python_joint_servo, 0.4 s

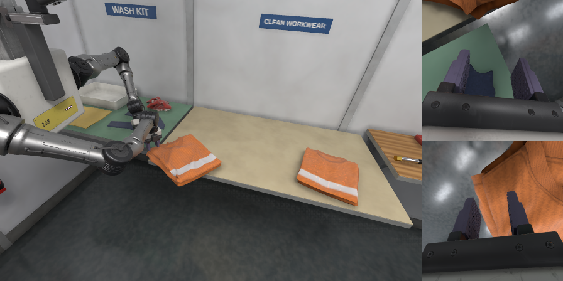R joints 56 -16 -89 75 -121 90 138, 343 233 882, -5 3 -100, 73 68 -2, 40. L joints 45 91 -102 133 26 -20 27, 260 348 869, 37 -39 -84, -73 -69 0, 60. Torso joints 399. Base. Camera 703 -648 1555, -4 82 -57, 100 8 5
right.servo_j([0.980, -0.285, -1.554, 1.313, -2.113, 1.566, 2.403])
right.gripper.move(0.040)
left.servo_j([0.778, 1.589, -1.774, 2.318, 0.450, -0.353, 0.478])
left.gripper.move(0.060)
torso.move(0.399)
base.move(0.000, 0.000, 0.000)

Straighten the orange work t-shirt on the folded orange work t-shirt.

right.servo_j([0.964, -0.368, -1.595, 1.148, -2.095, 1.592, 2.355])
left.servo_j([0.778, 1.588, -1.774, 2.318, 0.450, -0.352, 0.479])
